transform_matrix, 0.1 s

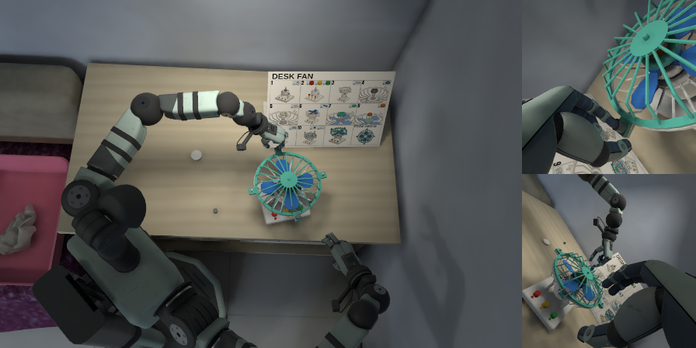R 457 -329 310, 14 36 -92, 33 86 39, 52, tips 13 7 105, 20 72 105, 6 72 105, -8 34 55. L 609 32 188, 2 -1 -100, -64 77 -2, 10, tips 13 -22 104, 13 -55 105, 5 -36 62, -8 -34 55. Base. Camera 80 -349 1580, 29 23 -93, 72 -70 5
right matrix: -0.934 0.332 0.136 0.457 0.358 0.859 0.365 -0.329 0.004 0.389 -0.921 0.310; gripper: 0.052; thumb: 0.013 0.007 0.105; index: 0.020 0.072 0.105; middle: 0.006 0.072 0.105; ring: -0.008 0.034 0.055
left matrix: -0.768 -0.641 0.019 0.609 -0.641 0.767 -0.012 0.032 -0.007 -0.021 -1.000 0.188; gripper: 0.010; thumb: 0.013 -0.022 0.104; index: 0.013 -0.055 0.105; middle: 0.005 -0.036 0.062; ring: -0.008 -0.034 0.055
base: 0.000 0.000 0.000

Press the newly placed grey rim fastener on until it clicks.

right matrix: -0.933 0.332 0.135 0.458 0.359 0.860 0.364 -0.329 0.005 0.388 -0.922 0.310; index: 0.020 0.072 0.106
left matrix: -0.768 -0.641 0.003 0.607 -0.641 0.768 0.004 0.035 -0.005 0.001 -1.000 0.173; gripper: 0.012; thumb: 0.012 -0.022 0.104; index: 0.012 -0.057 0.105; middle: 0.005 -0.036 0.063
